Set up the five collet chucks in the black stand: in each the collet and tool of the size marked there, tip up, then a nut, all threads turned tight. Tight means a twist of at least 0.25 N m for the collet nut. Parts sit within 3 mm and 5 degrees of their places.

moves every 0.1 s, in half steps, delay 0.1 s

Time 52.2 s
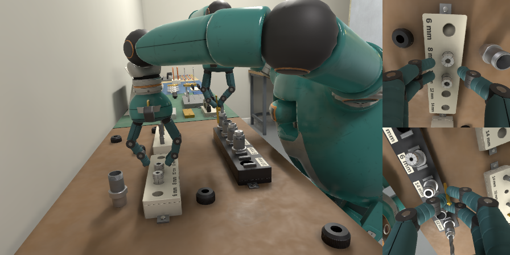C516 R522535434494600499403494523000t500495645i512508646m488501645e512478506 L478556384501600500400501493033t500526646i512476647m488475647e536499338

R543502442i500486494e514488437 L500500500
R529510463499500502500
R512510483
R504502495 L499498502500502500500
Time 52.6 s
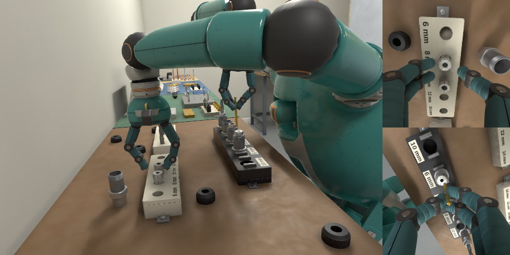C516 R531536423492600499403493523000t500495645i512508646m488501645e515476495 L478557384500600500400500493033t500526646i512476647m488475647e536500338

R500500500498500499500
hold
L500502500
R500502500 L500506500
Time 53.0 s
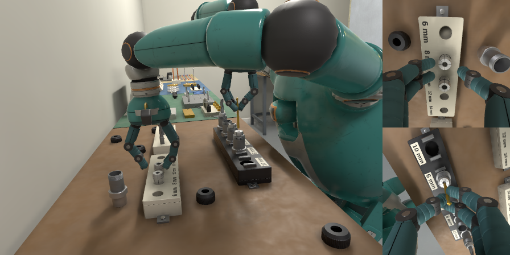C516 R531536423492600498403493523000t500495645i512508646m488501645e515476495 L477556384500600500400500494033t500526646i512476647m488475647e536500338

L502510501
R500502500 L502510501
R501502498 L501510498t500498500i500502500m500502500
R501504498 L501512498t500497499m500503499
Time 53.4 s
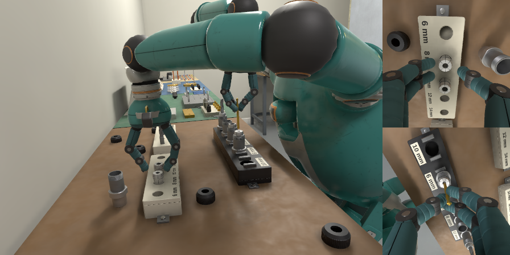C516 R531537423492600498403493523000t500495645i512508646m488501645e515476495 L478558385500600500400500494033t500526646i512476647m488475647e536500338

R500504500 L500512500t500499500i500501500m500502500
R500504500 L500512500
R500504500 L500512500
R500504500 L500510500
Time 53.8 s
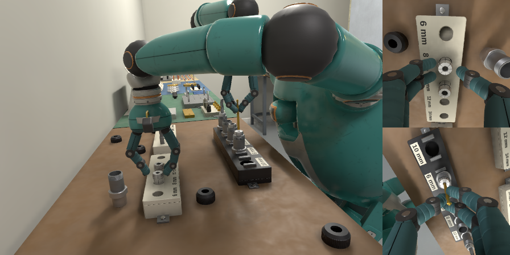C516 R531537422492600498403493523000t500495645i512508646m488501645e514477495 L478561384500600500400500494030t500524645i512477647m488477647e536502337

R500506500 L500510500t500498500i500502500m500502500
R500508500 L500508500t500495500i500505500m500506500
R500508500 L500504500t500495500
R500508500 L500502500t500495500i500505500m500506500
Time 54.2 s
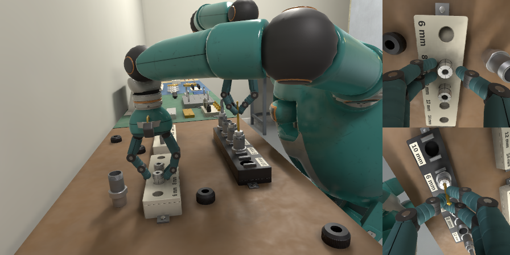C516 R531539422492600498403493523000t500495645i512508646m488501645e514477495 L478563384500600500400500494024t500521646i512480647m488481647e535502337

R500508500 L500504500t500495500i500505500m500506500
R500508500i500485493 Lt500499500i500505500m500501500
R498510499 Lt500498499i500501499m500502499
R498512499 Lt500492497i500505498m500507497
